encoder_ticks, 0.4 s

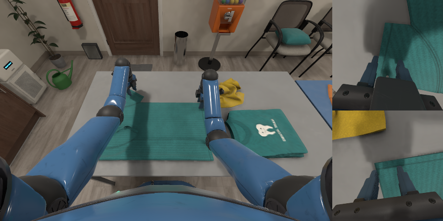R joints 0 32 78 0 -110 -91, 616 -218 807, 0 0 -100, -100 -1 0, 42. L joints 1 49 48 0 -93 -122, 715 230 815, 7 0 -100, -86 51 -6, 42. Torso joints 577. Base. Head 0 56. Camera 101 0 1491, 56 0 -83, 0 -100 0
2051,2418,2932,2047,793,1016,42,2063,2609,2598,2049,985,661,42,577,0,0,2048,2048,2685

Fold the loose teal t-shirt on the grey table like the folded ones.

2051,2415,2921,2047,806,1016,42,2063,2672,2449,2048,1022,661,42,577,0,0,2048,2047,2686
